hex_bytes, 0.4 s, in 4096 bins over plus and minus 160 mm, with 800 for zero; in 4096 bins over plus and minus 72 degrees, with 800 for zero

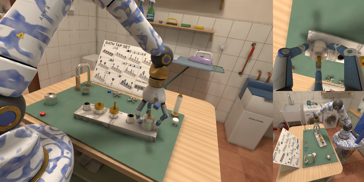R 98 359 496, -1 100 -1, -86 0 51, 62, tips 0 -39 146, 34 20 147, -34 20 147. Base. Camera 440, 6 44 90, 99 -13 0

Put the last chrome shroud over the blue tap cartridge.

84D9774E48017FB7F28D68007F4801800800800800800800800800800
